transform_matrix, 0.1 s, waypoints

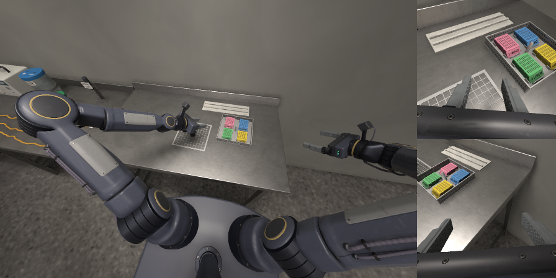R 471 -379 160, 61 55 -57, 67 -74 0, 110. L 526 149 93, 64 -50 -59, -61 -79 1, 48. Base. Camera 43 13 656, 56 11 -82, 19 -98 0
right matrix: 0.426 0.669 0.609 0.471 0.386 -0.743 0.547 -0.379 0.818 0.003 -0.575 0.160; gripper: 0.110
left matrix: 0.469 -0.611 0.638 0.526 -0.354 -0.792 -0.498 0.149 0.809 0.008 -0.588 0.093; gripper: 0.048
base: 0.000 0.000 0.000

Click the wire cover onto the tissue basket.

right matrix: 0.428 0.671 0.605 0.471 0.384 -0.741 0.550 -0.379 0.818 -0.003 -0.575 0.160
left matrix: 0.431 -0.690 0.582 0.501 -0.401 -0.724 -0.562 0.184 0.809 0.008 -0.588 0.075
